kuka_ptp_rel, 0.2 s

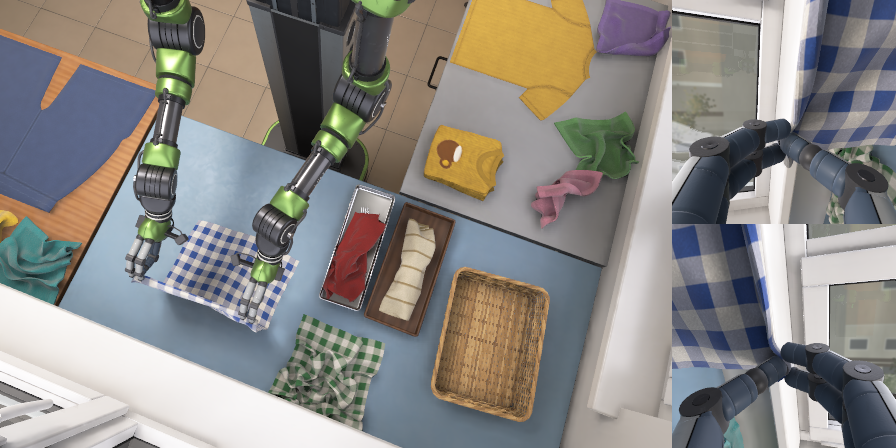R joints -13 -5 89 -11 -49 18, 619 -143 233, 97 0 -22, 22 0 97, 0, tips 0 -6 143, 12 6 144, -12 7 144. L joints -14 -5 89 -11 -48 18, 619 140 233, 98 0 -22, -22 0 -98, 0, tips 0 6 142, 12 -3 144, -12 -5 144. Torso joints 828. Base. Camera 575 331 1268, -22 -7 -97, -35 94 1

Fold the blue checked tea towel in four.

; hold
